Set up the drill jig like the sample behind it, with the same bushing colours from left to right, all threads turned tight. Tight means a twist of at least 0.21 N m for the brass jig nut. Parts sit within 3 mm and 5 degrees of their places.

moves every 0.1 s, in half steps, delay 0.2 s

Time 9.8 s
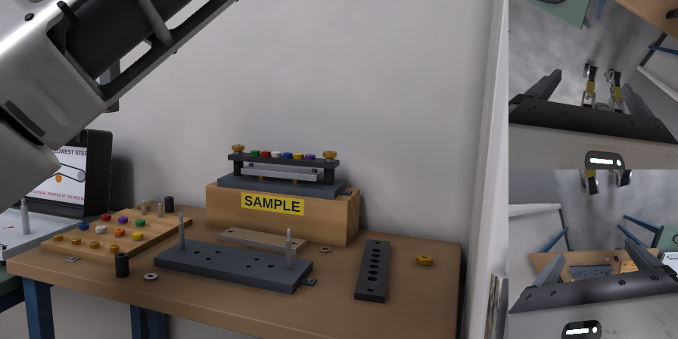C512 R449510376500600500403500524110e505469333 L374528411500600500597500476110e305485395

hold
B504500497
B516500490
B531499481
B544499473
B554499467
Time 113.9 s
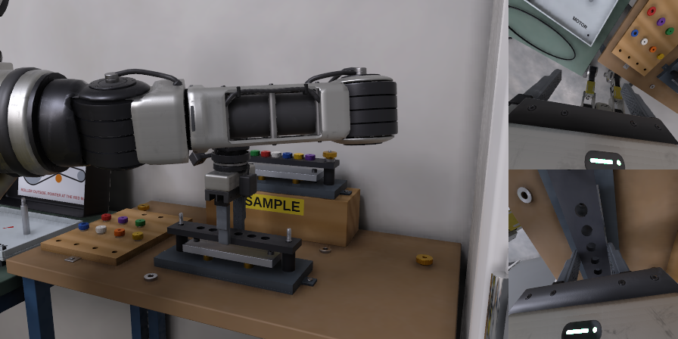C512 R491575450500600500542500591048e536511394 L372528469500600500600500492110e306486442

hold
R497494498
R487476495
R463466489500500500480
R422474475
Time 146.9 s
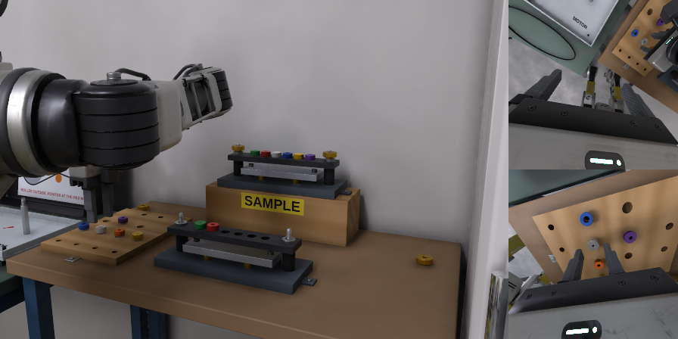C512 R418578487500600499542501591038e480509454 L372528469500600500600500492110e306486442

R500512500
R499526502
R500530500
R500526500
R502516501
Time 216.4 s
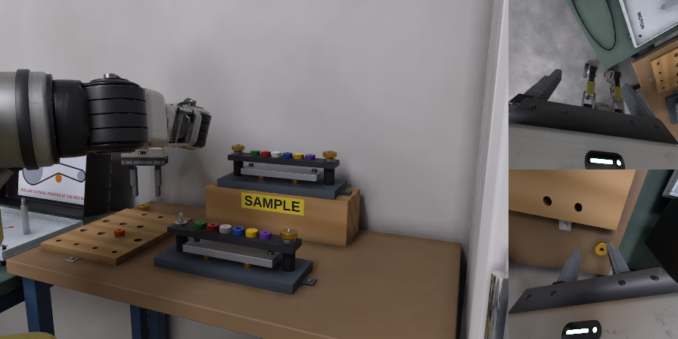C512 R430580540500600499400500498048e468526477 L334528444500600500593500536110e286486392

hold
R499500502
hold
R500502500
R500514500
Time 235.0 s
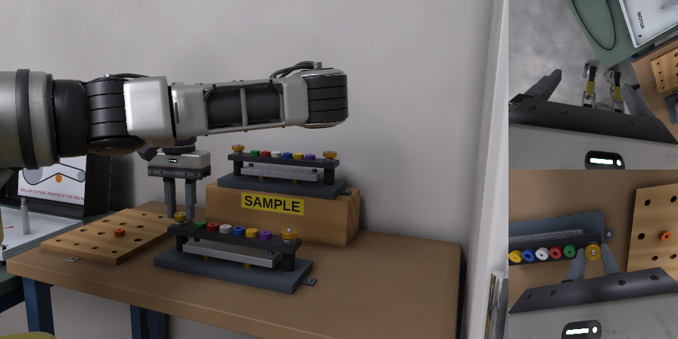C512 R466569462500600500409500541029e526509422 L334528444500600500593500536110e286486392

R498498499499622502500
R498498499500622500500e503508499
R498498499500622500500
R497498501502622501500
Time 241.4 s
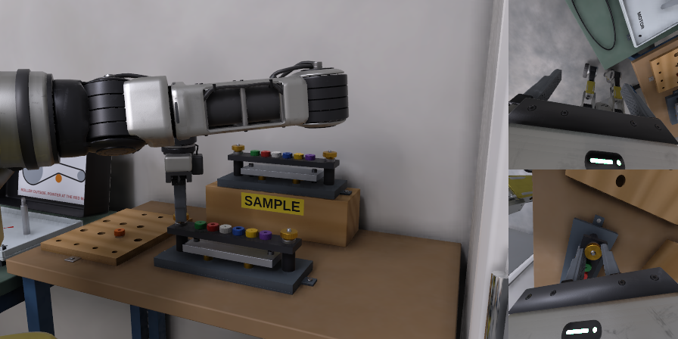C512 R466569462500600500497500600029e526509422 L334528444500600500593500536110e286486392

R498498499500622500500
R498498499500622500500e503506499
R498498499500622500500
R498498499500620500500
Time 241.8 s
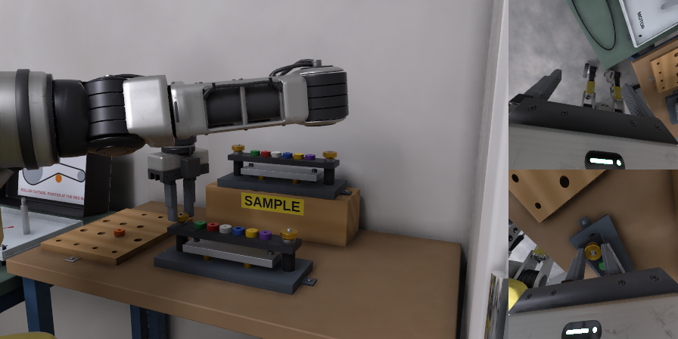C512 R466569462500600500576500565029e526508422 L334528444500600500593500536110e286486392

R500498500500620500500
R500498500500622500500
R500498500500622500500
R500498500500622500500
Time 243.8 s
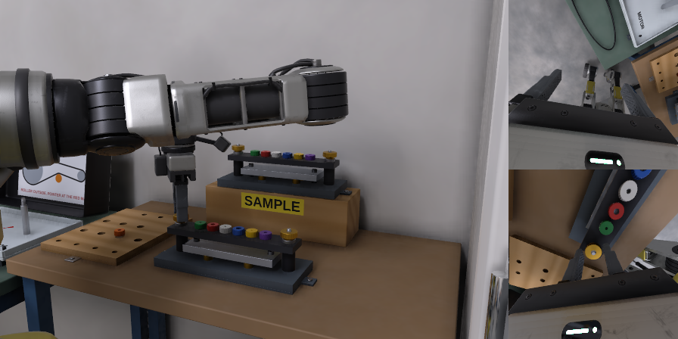C512 R466569462500600500538500407036e526508422 L334528444500600500593500536110e286486392

R500500500500384500500
R500500500500384500500
R500500500500384500500
R500500500500384500500
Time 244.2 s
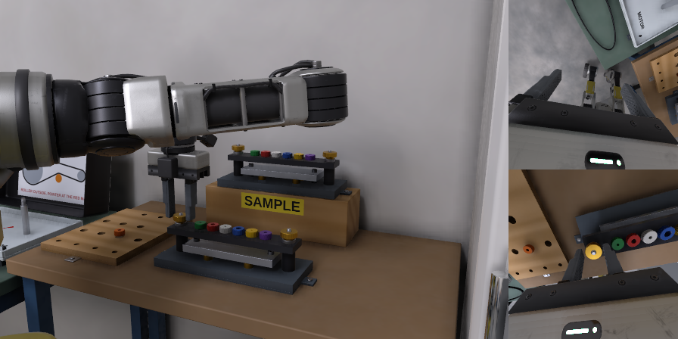C512 R466569462500600500594500467036e526508422 L334528444500600500593500536110e286486392

R500500500500384500500e504506497
R500500500500384500500
R500500500500384500500
R500500500500384500500
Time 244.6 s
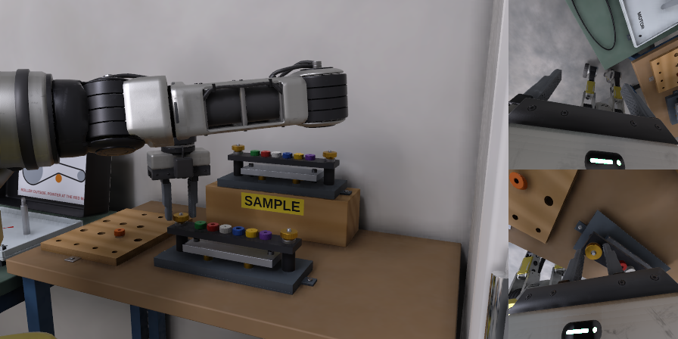C512 R466569462500600500587500549036e526509422 L334528444500600500593500536110e286486392

R500500500500384500500
R500500500500384500500
R500500500500384500500
R500500500500384500500
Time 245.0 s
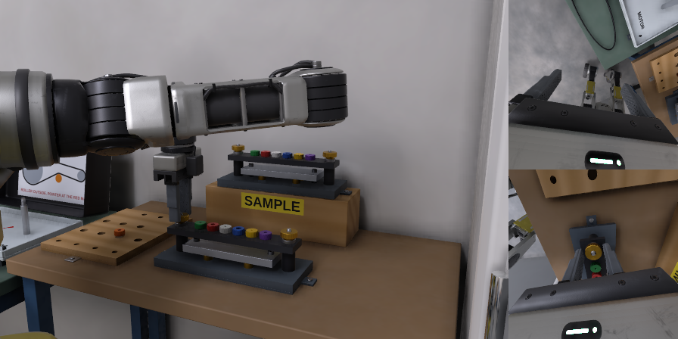C512 R466569462500600500531500595036e526509422 L334528444500600500593500536110e286486392

R500500500500390500500e504508497
R500500500500416500500
R500500500500450500464
R500500500500490500500
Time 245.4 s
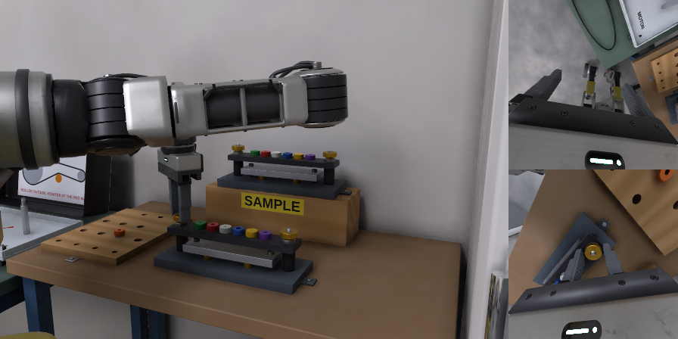C512 R466569462500600500443500582036e526509422 L334528444500600500593500536110e286486392

R500500500500526500500
R500500500500568500500
R500500500500600500500
R500500500500614500500
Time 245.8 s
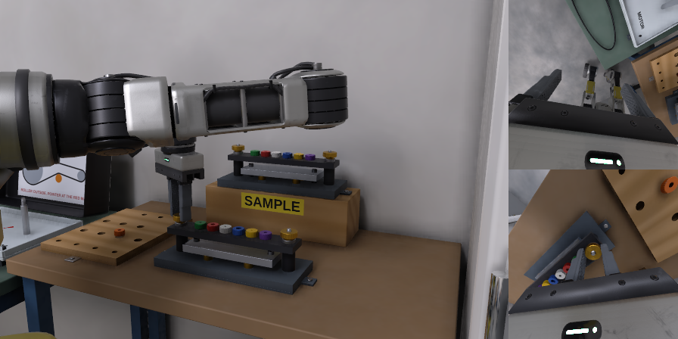C512 R466569462500600500444500583029e526509422 L334528444500600500593500536110e286486392

R500500500500616500500
R500500500500616500500
R500500500500616500500
R500500500500616500500
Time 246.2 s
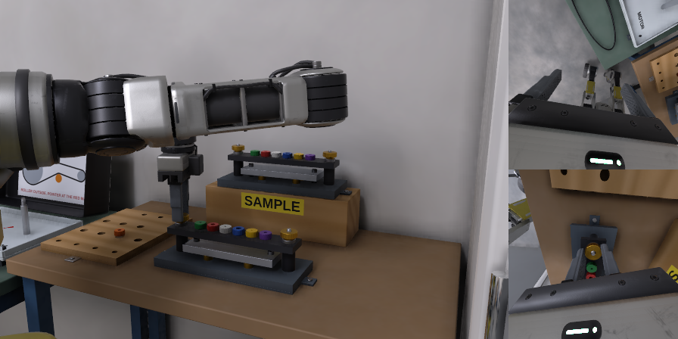C512 R466569462500600500512500599029e526509422 L334528444500600500593500536110e286486392

R500500500500616500500e504506497
R500500500500616500500
R498500499500616500500
R498500499500616500500
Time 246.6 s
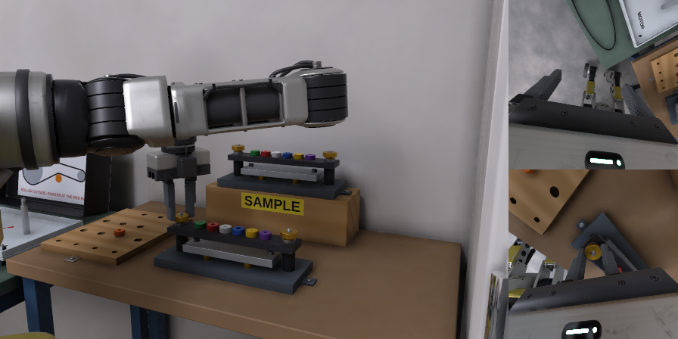C512 R466569462500600500588500547029e526509422 L334528444500600500593500536110e286486392

R498498499500616500500
R498498499500616500500
R498498499500614500500
R498498499500616500500
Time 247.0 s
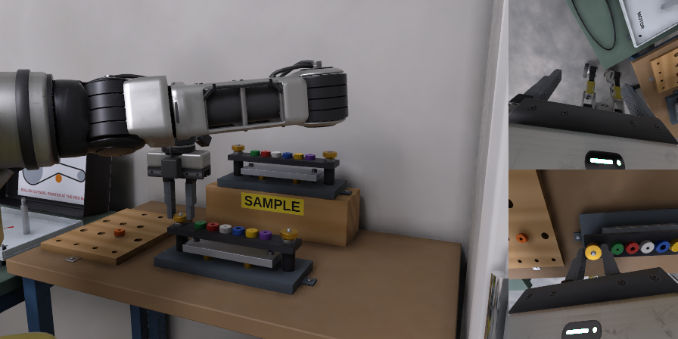C512 R466569462500600500597500475029e526508422 L334528444500600500593500536110e286486392

R498498499500618500500e504506497
R500500500500618500500
R500500500500612500500
R500500500500586500500
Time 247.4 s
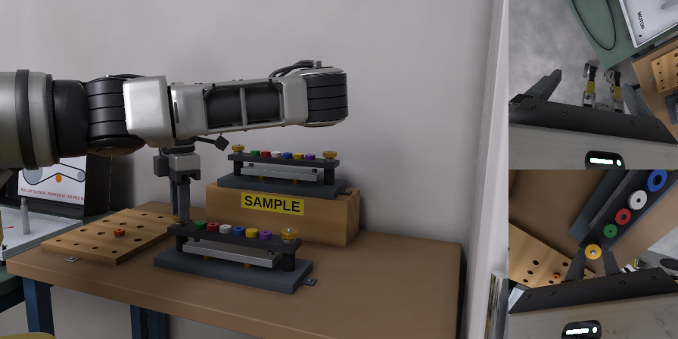C512 R466569462500600500546500411030e526508422 L334528444500600500593500536110e286486392

R500500500500556500500
R500500500500528500500
R500500500500512500500
hold
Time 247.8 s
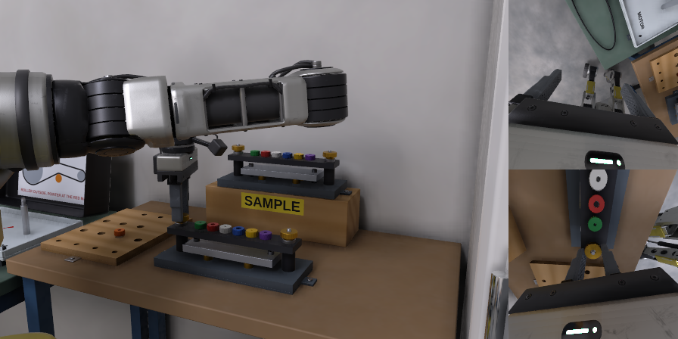C512 R466569462500600500487500401029e526509422 L334528444500600500593500536110e286486392

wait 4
R500502500
hold
hold
R500502500500500500513
hold
hold
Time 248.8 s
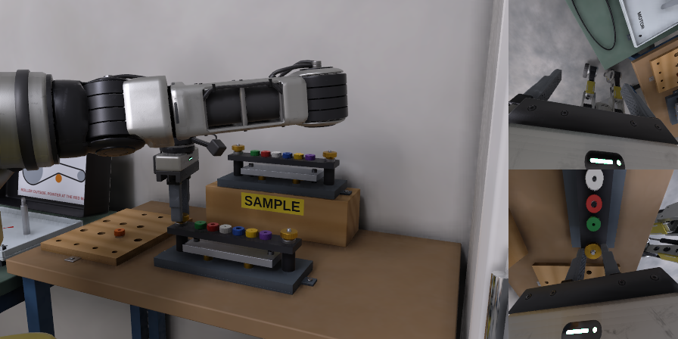C512 R466569462500600500482500402029e526509422 L334528444500600500593500536110e286486392

hold
R500494500
R501482498
R501470498
R502462501
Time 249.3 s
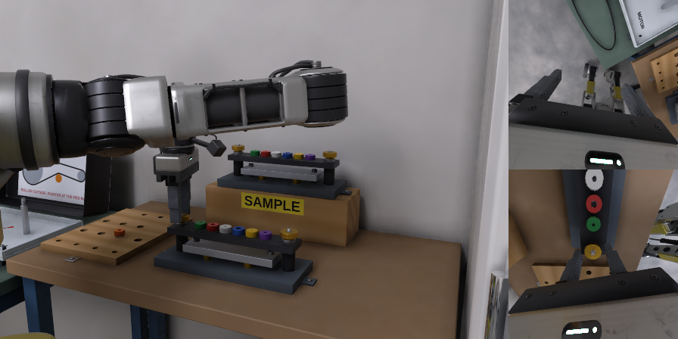C512 R466569462500600500482500402042e526509422 L334528444500600500593500536110e286486392

R503448504500500500528
R502428505
R505418512
R510422524
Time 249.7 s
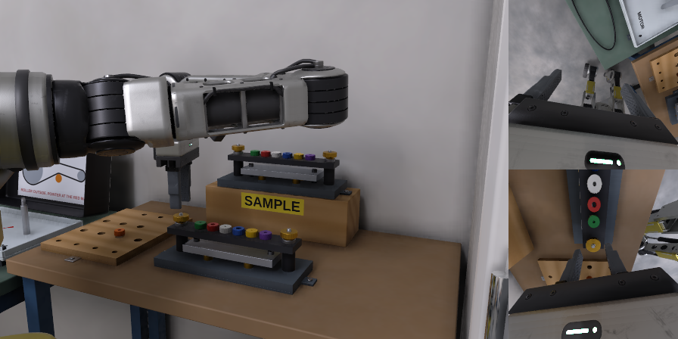C512 R466560462500600500482500402042e526508422 L334528444500600500593500536110e286486392

R513438530
R512456527
R510474519
hold
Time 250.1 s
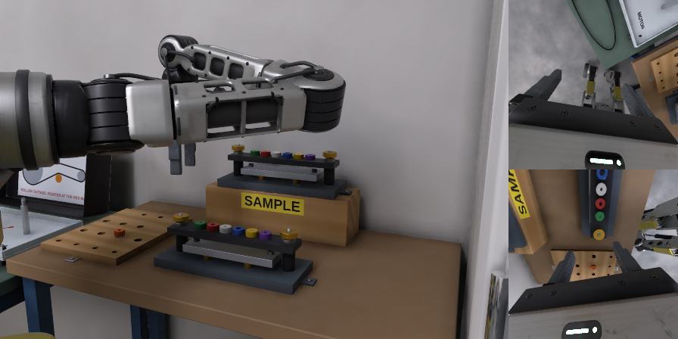C512 R468544466500600500482500402070e525510427 L334528444500600500593500536110e286486392

hold
hold
hold
hold
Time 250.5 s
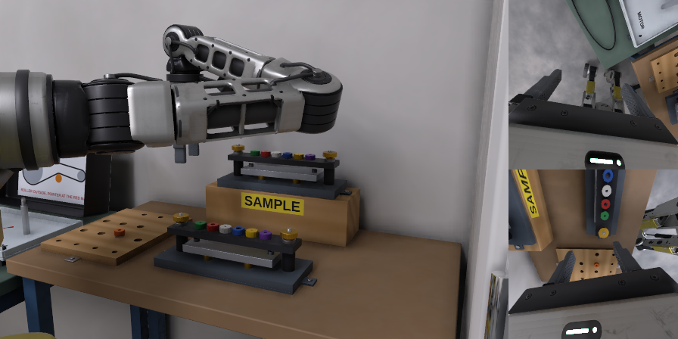C512 R469541469500600500482500402070e524510429 L334528444500600500593500536110e286486392

hold
hold
hold
hold
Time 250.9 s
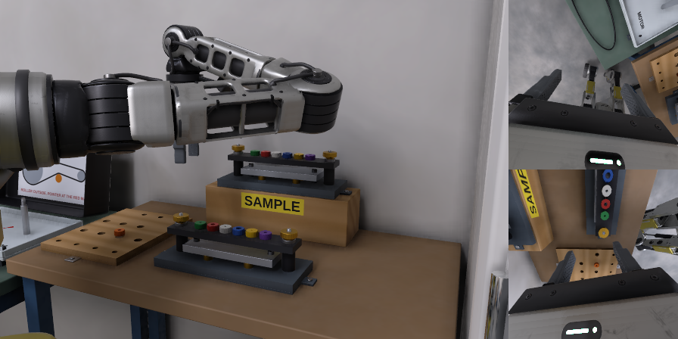C512 R469541469500600500482500402070e524510429 L334528444500600500593500536110e286486392

hold
hold
hold
hold
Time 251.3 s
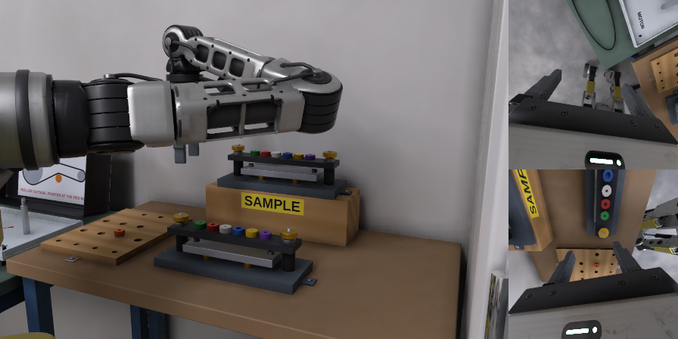C512 R469541469500600500482500402070e524510429 L334528444500600500593500536110e286486392

done
